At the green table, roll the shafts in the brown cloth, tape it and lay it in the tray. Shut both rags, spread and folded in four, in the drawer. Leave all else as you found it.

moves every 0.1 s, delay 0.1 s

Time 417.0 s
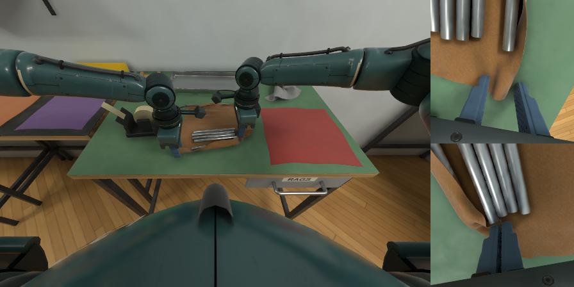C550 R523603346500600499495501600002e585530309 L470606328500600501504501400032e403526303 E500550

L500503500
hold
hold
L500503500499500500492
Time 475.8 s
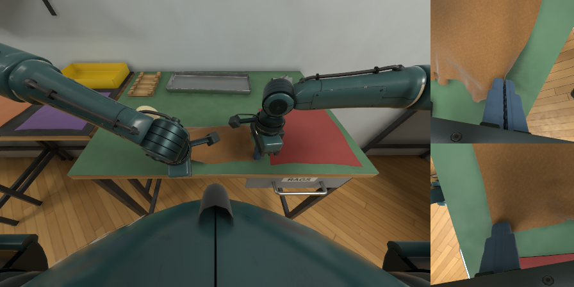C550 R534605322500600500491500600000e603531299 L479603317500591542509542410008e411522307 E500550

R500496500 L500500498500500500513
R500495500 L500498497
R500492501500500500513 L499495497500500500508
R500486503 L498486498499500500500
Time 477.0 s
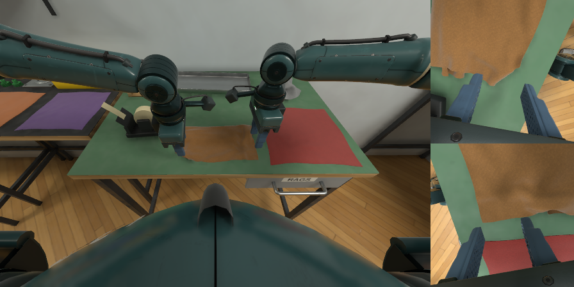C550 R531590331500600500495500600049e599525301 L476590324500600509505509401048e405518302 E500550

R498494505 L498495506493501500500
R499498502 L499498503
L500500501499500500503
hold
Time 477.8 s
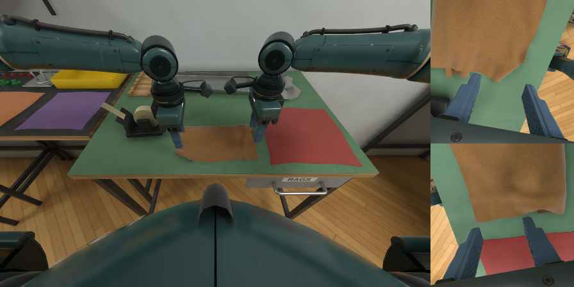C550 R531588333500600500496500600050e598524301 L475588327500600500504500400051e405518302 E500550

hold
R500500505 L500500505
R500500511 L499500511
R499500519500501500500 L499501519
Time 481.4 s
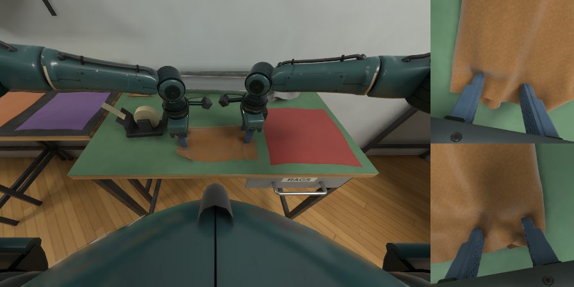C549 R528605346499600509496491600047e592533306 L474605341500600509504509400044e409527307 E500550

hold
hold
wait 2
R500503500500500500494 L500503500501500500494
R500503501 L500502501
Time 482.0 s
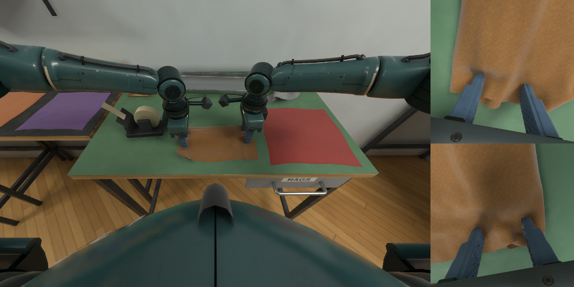C549 R528605346499600508495492600046e592533306 L474605341500600509504509400042e409527307 E500550

R500503502501500500490 L499502503500500500490
R500503503
R500503503500500499493 L500502503500500500496
L500502503
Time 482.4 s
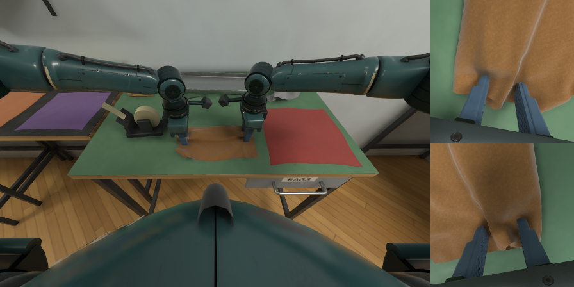C549 R528605347500600508495492600029e591533307 L474606342500600509504509400028e409527307 E500550

R500502502500500500494 L500502503500500500494
R500502502
R500502503501501500494 L500502502501500500495
L500502503
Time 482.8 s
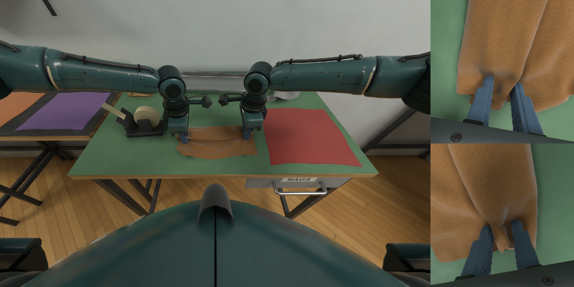C549 R528605348500600509496491600017e591533307 L474606342500600509504509400017e409527307 E500550

R500503502500500500491 L500502503500500500492
R500503503500500500491 L500502503500500500492
R500503502500500500495 L500502503500500500495
R500502502 L499502503
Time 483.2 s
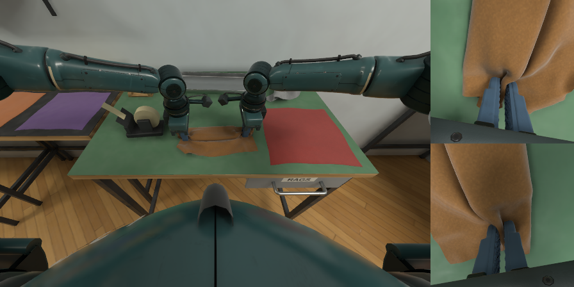C549 R528605348500600509496491600003e591533307 L474606344501600510504510401003e410527307 E500550

L499503502
R501503503 L499503503
hold
L499502501500500500490
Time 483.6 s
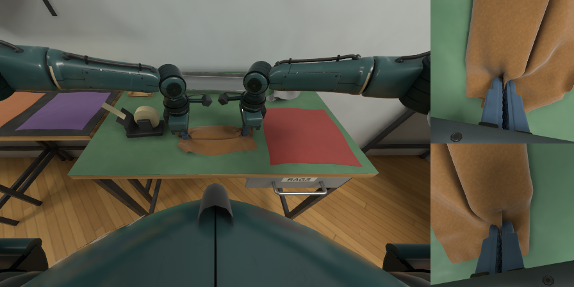C549 R528605349500600509496491600003e590533307 L474606344501600509504509401003e410528308 E500550

L499502501
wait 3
R500502501
R500501502 L499501501499500501500
R501499502499500499500 L499499502
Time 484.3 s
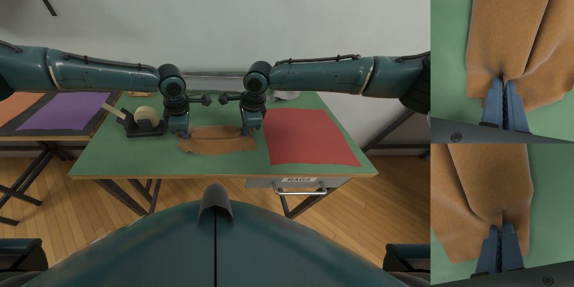C549 R527605349500600509496491600003e590533307 L474606344501600509504509401003e410528308 E500550

R501496502 L500497503499500501500
R500494503499500500500 L500495503499499501500
R500494503498500500500 L500494502498499501500
R500494503 L499494502498500500500
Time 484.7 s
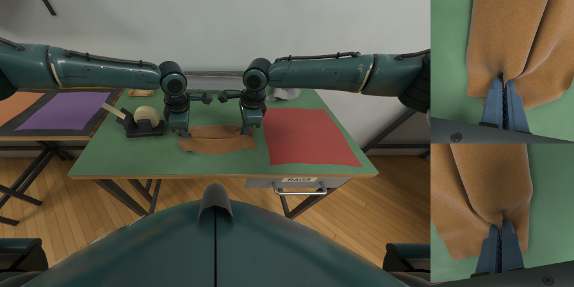C550 R528603350500600507496493600003e589533307 L474604345499600507505507400003e411527308 E500550

R500494502498500500500 L499495503498500500500
R500494502498500500500 L500495503498500500500
R500495502498500500500 L500494503498500500500
R500495502498500500500 L500494502498500500500
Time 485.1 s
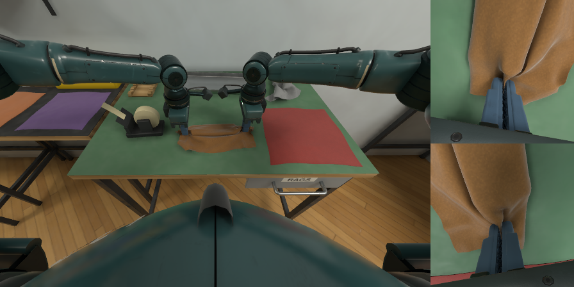C550 R527601351500600504496496600003e588532308 L474602346500600504505504400003e412527308 E500550

R500494502498500500500 L500494502498500500500
R500494502498500499500 L500495503498500501500
R500495502498500499500 L499495502498500501500
R500496501 L500496501
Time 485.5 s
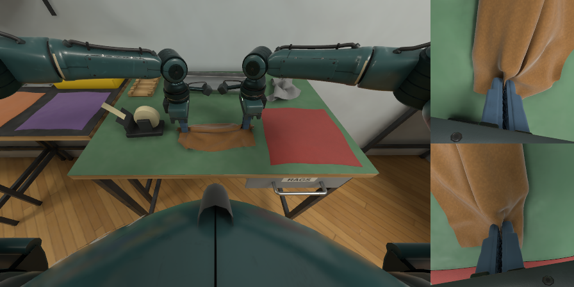C550 R527599352501600501496499600003e587532308 L474600347499600501504501400003e413526308 E500550

R500497501 L500497501499500500500
hold
hold
hold
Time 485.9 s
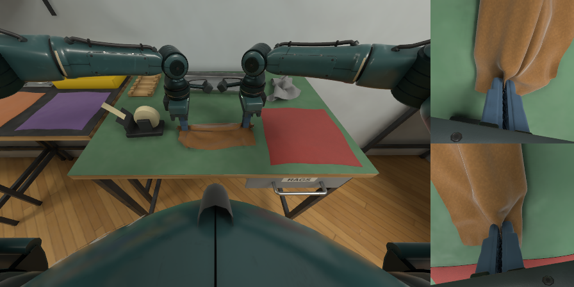C550 R527598352501600500496500600003e587531308 L474599348499600500504500400003e413526308 E500550

hold
hold
hold
R500499500 L499498500
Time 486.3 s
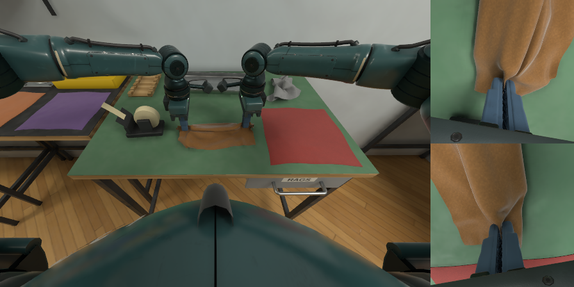C550 R527598352501600500496500600003e587531308 L474599348499600500504500400003e413526308 E500550

R500498500 L499497500
R500495500 L500495500
R500493500 L500494500
R501493500499500501500 L500493501
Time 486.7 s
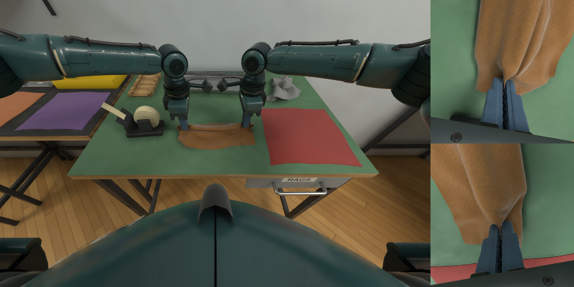C550 R527597352501600500496500600003e587531308 L474598348499600500504500400003e413526308 E500550

R501493500 L499493501
R501493500 L499492501500500499500
R500493499 L499492500
R500493500 L500492500
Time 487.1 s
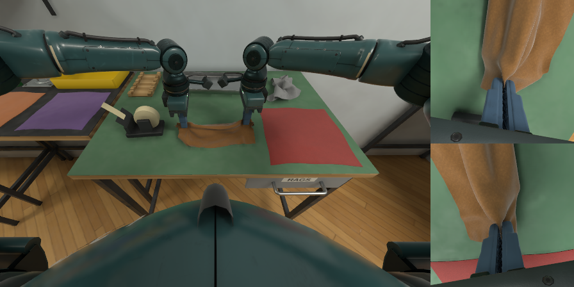C550 R527594352500600499496501600003e587530308 L474595348500600500504500400003e412525308 E500550

R500494500 L500493500
R501495500 L500494501
R501496499
L500497500
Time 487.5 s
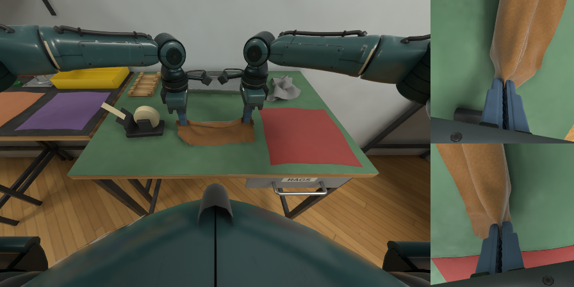C550 R527592352500600499496501600003e587529308 L474593348500600500504500400003e413524308 E500550

hold
hold
hold
R500499500
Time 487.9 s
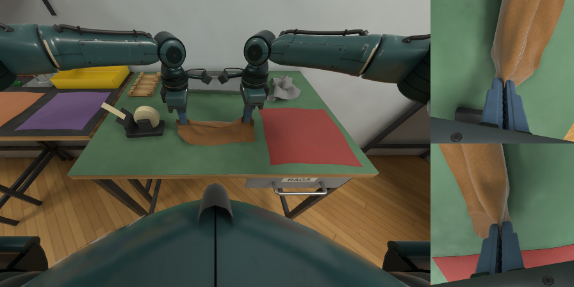C550 R527592352500600499496501600003e587529308 L474592348500600500504500400003e413524308 E500550

hold
hold
hold
hold
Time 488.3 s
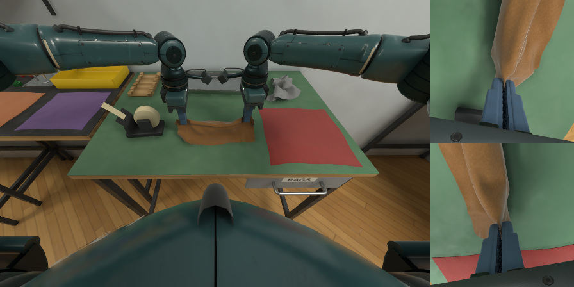C550 R527592352500600499496501600003e587529308 L474592348500600500504500400003e413524308 E500550

R501500500 L500500500
R501501501 L499502500
R501503501501501500500 L499504501501501500500
R501504502 L499504502
R501505503500500499500 L499504504500500500500
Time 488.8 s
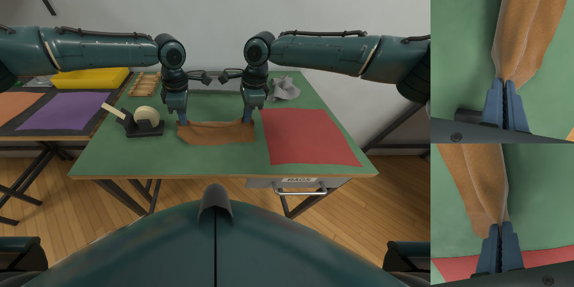C550 R528593352500600500496500600003e587530308 L474594349500600500504500400003e412525308 E500550

R500505504499500499500 L499504505499500501500
R499504505498500500500 L500504505498500501500
R499503506498500500500 L500504506498500500500e506499502
R500503507498500500500 L500503506498500500500e505501502
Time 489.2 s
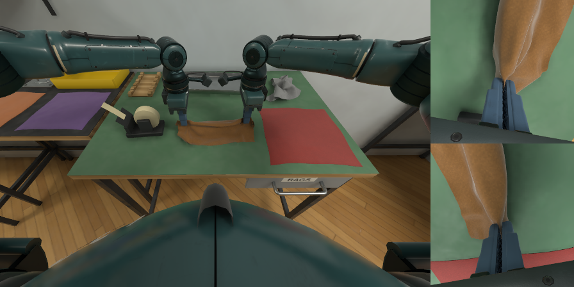C550 R528595355500600498496502600003e585531309 L474596351500600498504498400003e415526309 E500550

R500503506498500500500 L499503507498500500500e506503503
R500504506497500500500 L500504506497500500500
R499504506497500500500 L500504506497500500500
R499504506498500500500 L500504506498500500500
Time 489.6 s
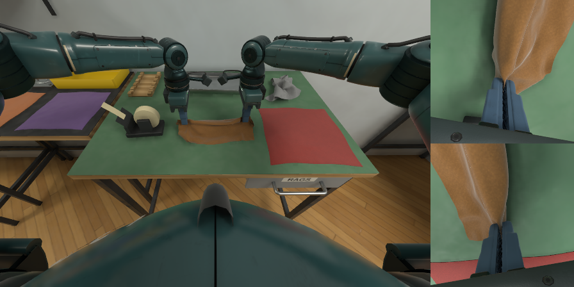C550 R528596357500600494497506600003e582533310 L474597354500600494504494400003e417527310 E500550

R500504505498500500500 L499504505498500500500
R500505505497500500500 L499504505497500500500
R500505505497500500500 L500505505497500500500
R499505505498500500500 L500505505497500500500
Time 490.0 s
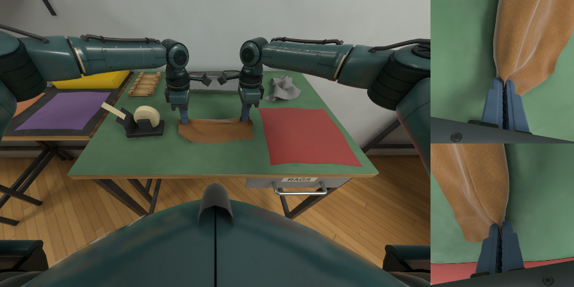C550 R527598360500600490496510599003e578535312 L473599356500600490504490401003e420530312 E500550

R500505505498500500500 L500505505498500500500
R500505505497500500500 L500505505498500500500
R500505505497500500500 L500506505497500500500
R500506505498500500500 L499506505497500500500
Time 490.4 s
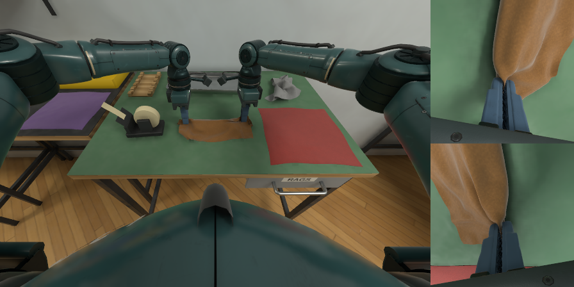C550 R527600362500599486496514599003e575537313 L474601358500599487504487401003e423532313 E500550

R500506504498500500500 L499506504498500501500
R500504503 L500504503499500501500
R500502502499500500500e494498502 L500503502
hold
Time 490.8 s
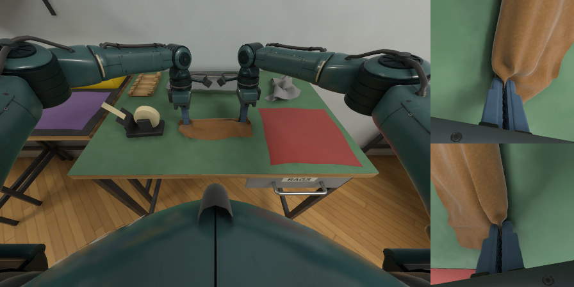C550 R527602363499599483496516599003e572538313 L473603360500599484504484401003e425534314 E500550

L499501501500500500500
hold
hold
hold
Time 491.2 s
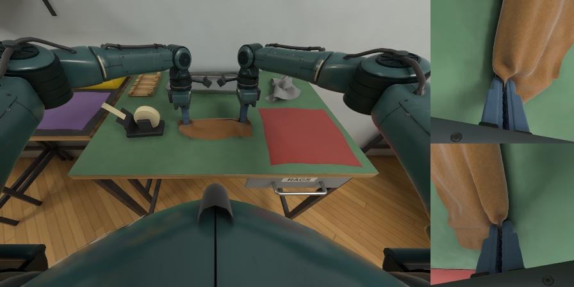C549 R527602363499599483496517599003e572538313 L473603360500599483504483401003e425534314 E500550

hold
L500501501499500500510
R500500502500500499507 L500501501499500500508
L500500501
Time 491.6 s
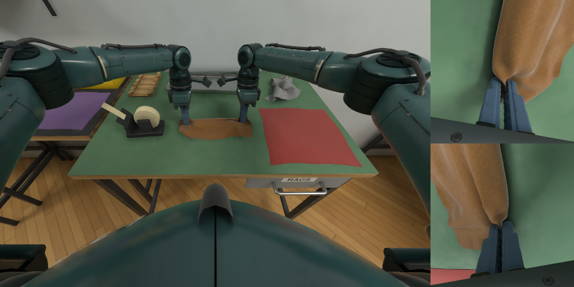C550 R527602364500599483497517599004e571538313 L473604360500598483504483402012e426535314 E500550

R500499502500499500513 L500498501500500500505
R500496502 L500495502501500500500
R500493502502500500505 L500492502502500500509
R500488501504500500500 L500487501504500500500
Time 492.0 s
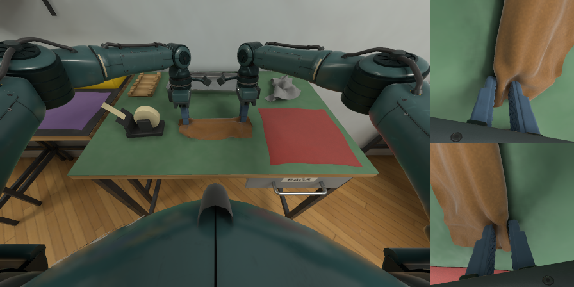C550 R527601364500599484496516599022e571537313 L473602361500599484504484401022e426533313 E500550

R500484500506500500508 L500484500506500500509
R500484498506500500500 L500485498506500500500
R500487497505500500509 L500488497505500500508
R501490497504500500500 L501489497504500500500
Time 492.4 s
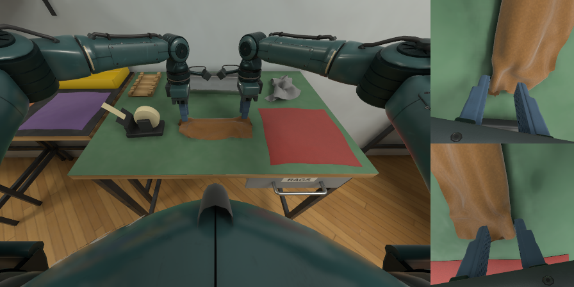C550 R527595364500600492496508600039e576533312 L473596360500600492504492400039e421529312 E500550

R501490497504500500508 L501490497504500500508e494489496
R501490497504500500500 L500490497504500500500
R501491497504500500500 L500490497503500500503
R500493498503500500503 L500493498503500500500
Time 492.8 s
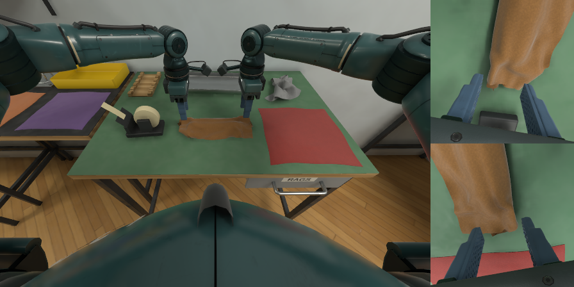C550 R528590363500600499496501600047e580530310 L473591359500600498504498400050e419525310 E500550

R500496499 L501496498
R500498499 L500498499
hold
hold
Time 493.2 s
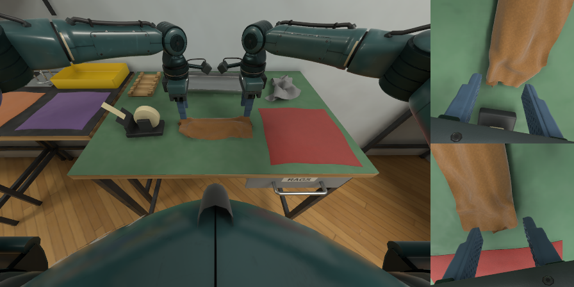C550 R528589362500600500496500600050e581529310 L474590359500600500504500400050e418524310 E500550

hold
R501500495 L500500496
R501500490e507495497 L501500490
R501500482 L501499482
R501500476501500500500 L501499477501500500500
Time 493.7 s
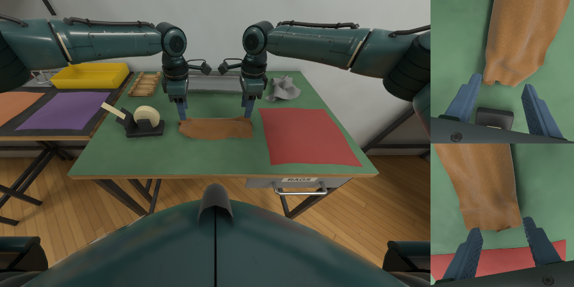C550 R528589359500600500496500600050e584528309 L474590356500600500504500400050e415523309 E500550

R501499479 L501500480
R501499486 L501500486
L500500493
L500500498
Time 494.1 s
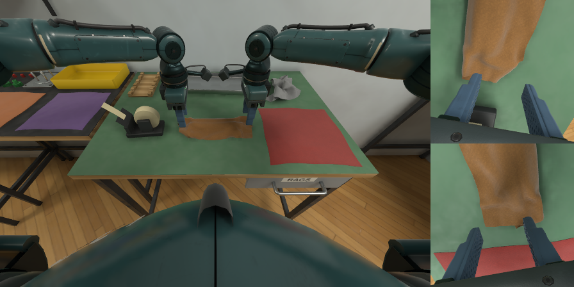C550 R528589351500600501496499600050e588527307 L474590348500600501504501400050e412522307 E500550

R500500499
hold
R500500500
hold
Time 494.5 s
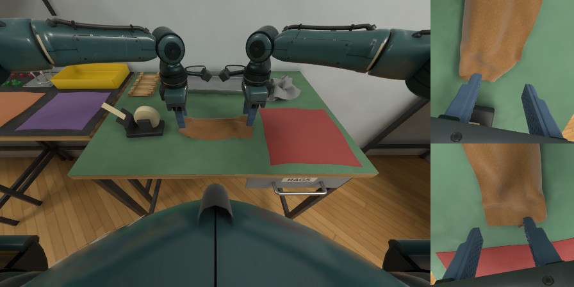C550 R528589351500600500496500600050e588527307 L474590348500600500504500400050e412523307 E500550

R500503502 L500503502
R500506504501500500495 L500506504502500500494
R499510507503500500500 L499510507504500500500
R499514509505500500497 L499514510504500500497e502502501
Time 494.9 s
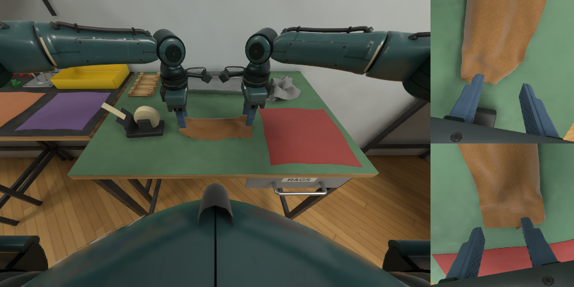C550 R528591353500600502496498600045e588528307 L474592350500600503504503400044e412524307 E500550

R500517510505500500500 L499517511504500500500
R501518509504500500500e499505501 L500517510504500500500
R500518506503500500500 L499518506503500500500
R499517502 L499518502
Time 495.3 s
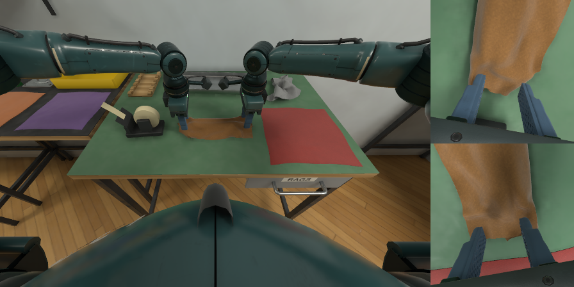C550 R528599356500600508496492600042e587531308 L474600353500600508504508400041e413526308 E500550

R500514501 L500514501
R500509500 L500509501
R500504500 L500504500
hold
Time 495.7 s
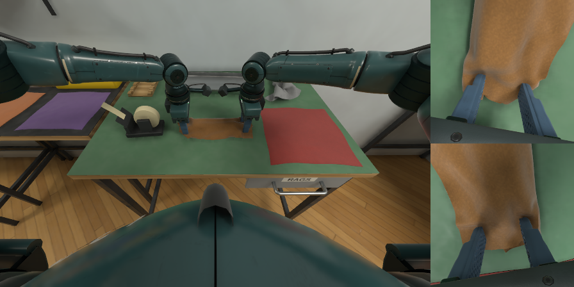C550 R528603356500600509496491600042e587533308 L474604354500600509504509400041e414528309 E500550

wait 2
R500500500 L500501500
R500501500
R500503500 L500502500
R500503500 L500503500
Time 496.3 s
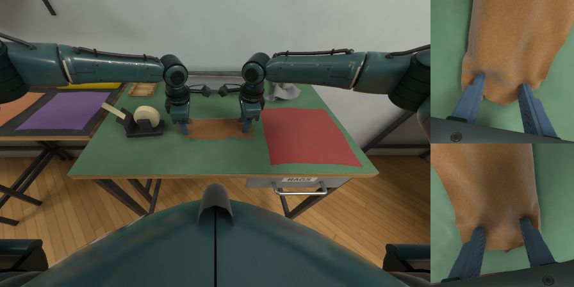C550 R528603357500600509496491600042e587534308 L474604353500600509504509400041e413528309 E500550

R500503501 L500503501
R500503501 L500503501
R500503500 L500503500
R500503500 L500503500
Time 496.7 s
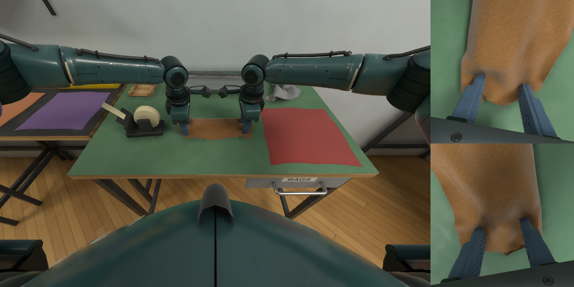C549 R528604357500600509496491600042e587534309 L474605354500600509504509400041e414529309 E500550

R500504500
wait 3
R500503500500500500494 L500502500500500500494
R500503501 L500502501
R500503502500500500492 L500503502500500500490
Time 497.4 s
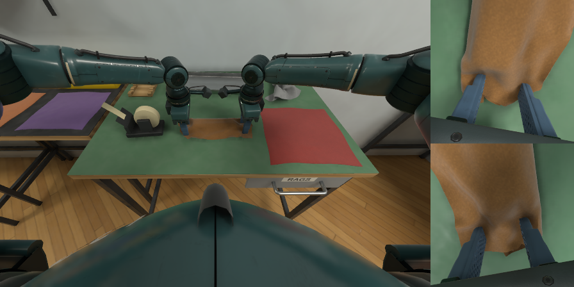C549 R528604357500600508496492600036e587534309 L474605354500600508504508400041e414529309 E500550

L500502502
R500503502500500500495 L499502502500500500490
L499502502500500500490
R500502502500500500495 L500502502500500500490
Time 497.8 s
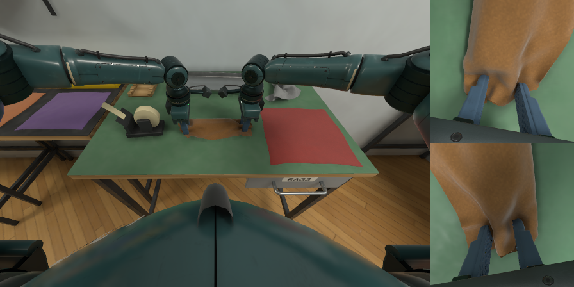C549 R528605358500600508496492600026e586534309 L474605354500600508504508400031e414529309 E500550

R500503502 L500502502
R500503502500500500494 L500502502500500500494
L500502502
R500503501500500500492 L500502502500500500492
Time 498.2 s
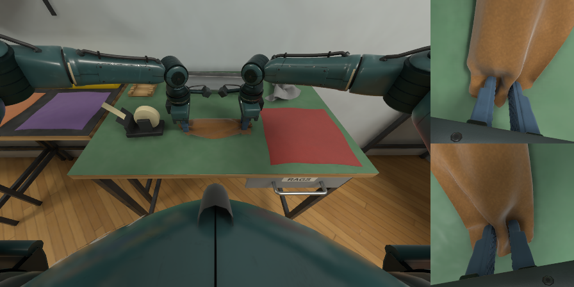C549 R528605359500600509496491600015e586535309 L474606355500600508504508400016e414530310 E500550

R501503502500500500492 L500502502500500501492
L500502502
R501504501 L500503502500500500495
R501504502 L499503503
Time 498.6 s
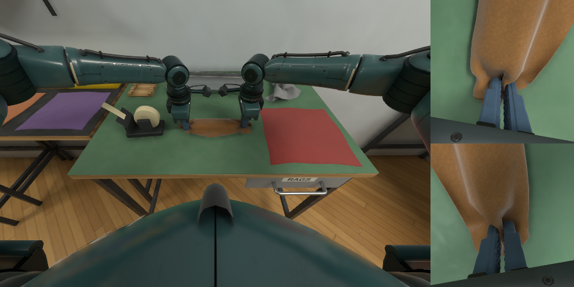C549 R528604359499600509496491599006e586535309 L474606356500600508504508400004e415530310 E500550

R501504502
L499502502
R501503501
L499503501
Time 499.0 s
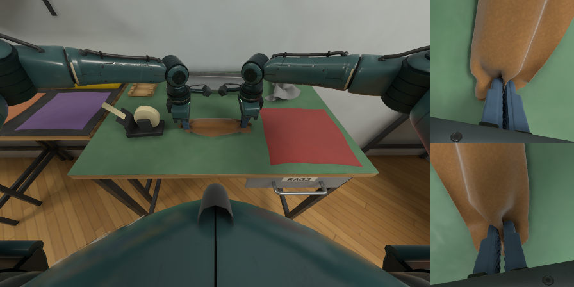C549 R528604360499600509496491599006e585535309 L474605357500600508504508400003e415530310 E500550

hold
hold
hold
L499502501
R501502501499500499500 L500501501
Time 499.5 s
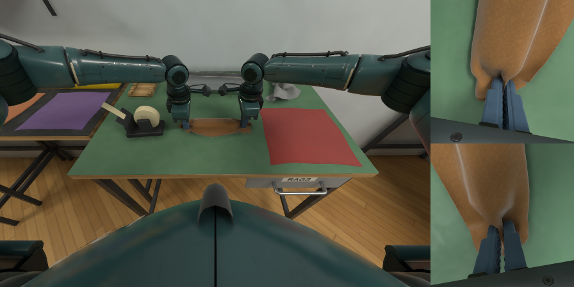C549 R528604360499600509496491600006e585535309 L474605357500600509504509400003e415530310 E500550

R501500501 L500499501
R501497501499501499500 L500496501499500500500
R501495501498501499500 L500494501498500500500
R500494501498500499495 L500493502
